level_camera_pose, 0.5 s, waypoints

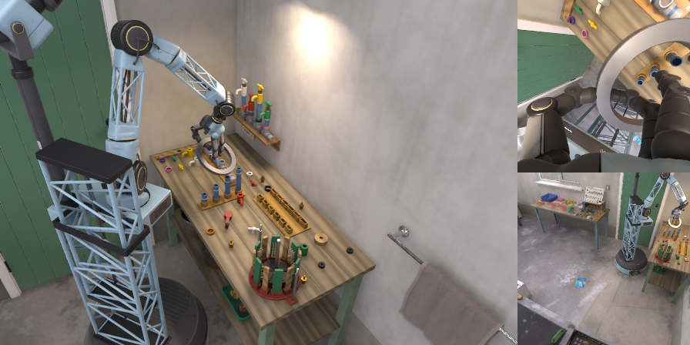R -224 969 1520, -43 88 20, 81 48 -35, 16, tips 0 -22 157, 30 95 176, 0 17 160, -30 94 176. Base. Camera 1291, 3 59 80, 100 -5 0
R444742630457588520581548465016t500500500i500500500m500500500r500500500 B500500500

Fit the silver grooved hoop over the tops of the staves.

R469726589456588519580548465001t500516492m500471481r500500499
